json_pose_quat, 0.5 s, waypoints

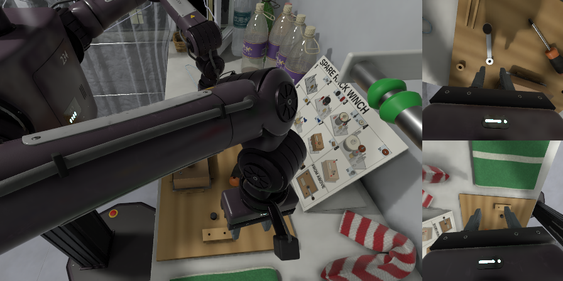R 502 -282 195, 0 0 -100, -98 -17 0, 52. L 462 151 93, 1 -1 -100, 28 -96 1, 33. Base. Camera 411 -460 626, 6 69 -72, 100 -9 0
{"right": {"position": [0.502, -0.282, 0.195], "rotation": [0.001, -0.766, 0.643, 0.001], "gripper": 0.052}, "left": {"position": [0.462, 0.151, 0.093], "rotation": [0.004, 0.990, 0.142, 0.002], "gripper": 0.033}, "base": [0.000, 0.000, 0.000]}

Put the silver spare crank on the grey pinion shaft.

{"right": {"position": [0.501, -0.283, 0.195], "rotation": [0.001, -0.766, 0.643, 0.000]}, "left": {"position": [0.459, 0.157, 0.093], "rotation": [0.000, 0.980, 0.198, 0.002]}}
